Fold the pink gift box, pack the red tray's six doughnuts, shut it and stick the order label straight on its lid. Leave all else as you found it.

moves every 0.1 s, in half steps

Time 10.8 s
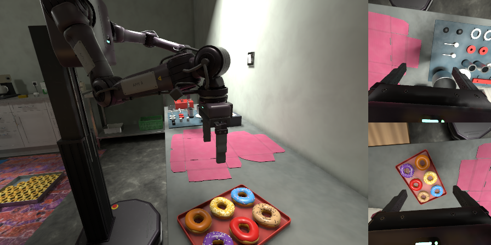C518 R518557351500600500486500599110e440520393 L505556545500600500486500599110e444457577

R497498500 L497498500
hold
R503494500497494500500
R509490498493486498500
R514484495489480497500
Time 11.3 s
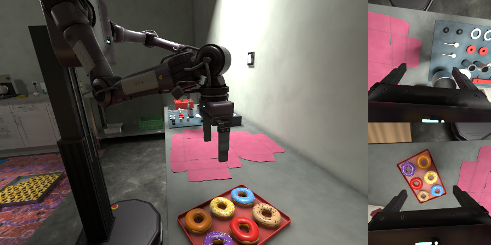C518 R520556351500600497481503598110e440519393 L505555545500600500486500599110e444457577

R520478495485472498500
R527474497479462498500
R534472496475454499500
R537470499472446502500
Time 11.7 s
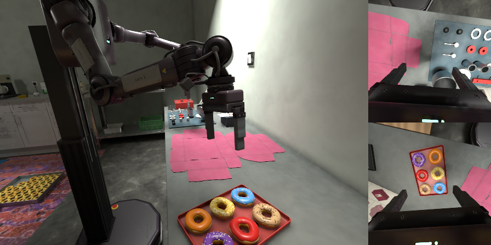C518 R526551350504598482455517587110e440518388 L505555545500600500486500599110e444457577

R539468504469438504500
R541468512466432507500
R542472519463426510500
R543476529461420511500
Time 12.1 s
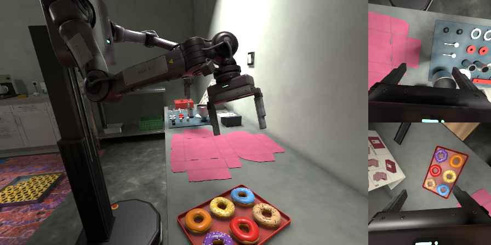C518 R536545352513591461417532546110e440515381 L505555545500600500486500599110e444457577

R545480543461416514500
R547486563461414514500
R549490591466410510500
R548492627472404504500
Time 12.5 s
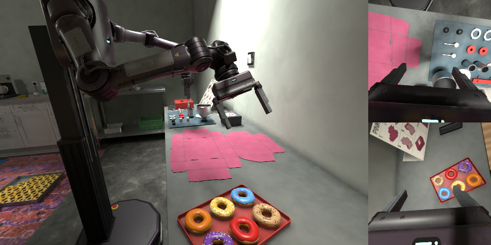C518 R547542366535580452407526475110e441510373 L505555545500600500486500599110e444457577

R542490670482400498500
R528482716495400491500e523478490
R502472753506400486500e533474494
R466458773518402487500e540472499
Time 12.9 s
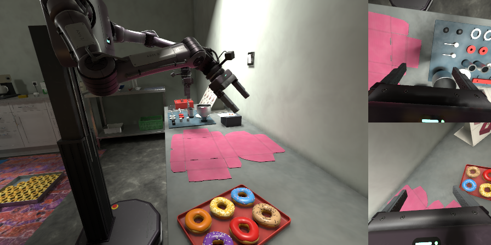C518 R553539412566574485453525415110e446504369 L505555545500600500486500599110e444457577

R426448769524408491500e545468505
R395440738524420497500e552458506
R379442687520436504500e556450505
R383452632512450508500e555444504
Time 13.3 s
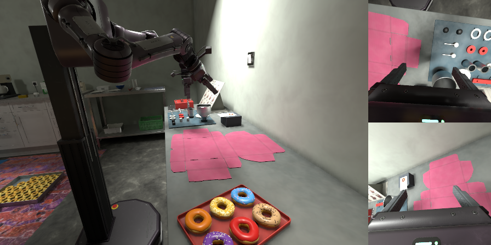C518 R533528463561571536509539408110e456496370 L505556545500600500486500599110e444457577

R393462585507464510500e549440503
R404472550501474513500e544438503
R414482525495482513500e538438503
R422490504491488514500e534440504
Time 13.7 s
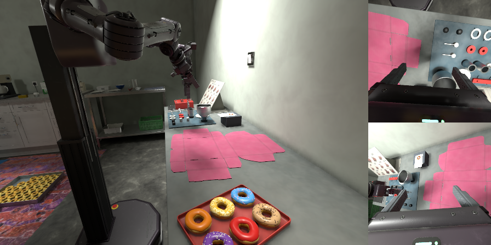C518 R512523475546575547525540412110e465482369 L505555545500600500486500599110e444457577

R428498490488492514500e528442501
R436504477487494512500e521442499
R443506468485498511500e517446498
R452506460485502511500e513448502
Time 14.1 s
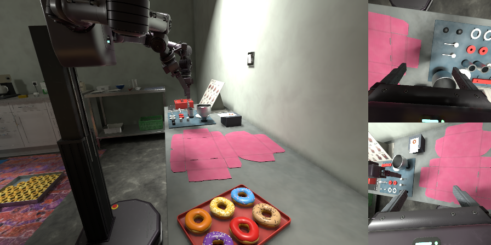C518 R497524471537584540526533409110e470470369 L505556545500600500486500599110e444457577

R461508457484504509500e511454500
R468508456483504508500e510462502
R471506456484504506500e506468500
R475504461487506507500e504472499
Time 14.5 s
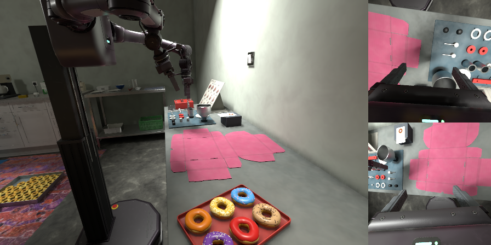C518 R490526461533590529521523405110e471461368 L505555545500600500486500599110e444457577

R482502465490506504500e501474499
R486502473491504502500e503478497
R490502480493504501500e504486502
R493500487496502501500
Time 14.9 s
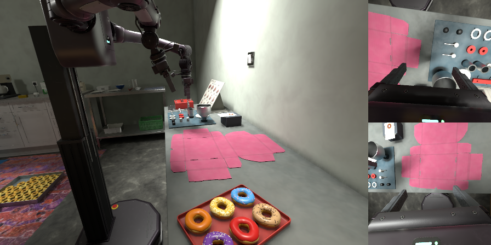C518 R487527455532592521517517403110e472456368 L505555545500600500486500599110e444457577

hold
hold
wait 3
R496498498
R494498497
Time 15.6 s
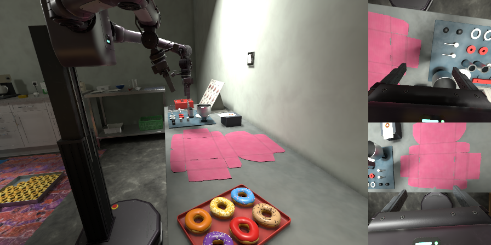C518 R487527454531593521517516403110e472456368 L505556545500600500486500599110e444457577

R496498498
hold
hold
R490508501500500497488e504490504 L512488478503538497500
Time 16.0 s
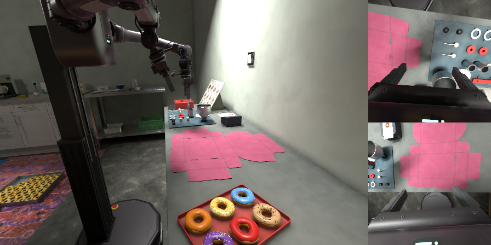C518 R487527454531593521516516403110e472456368 L505555545500600500490500600110e444457577

R481516503502500493476e505484509 L525478456503578494500
R480518505502500493500e509486513 L529474446505590493500
R480518505502500493463e509490516 L529474446506590495500
R480518505502502493500e509502516 L531472447506590495500
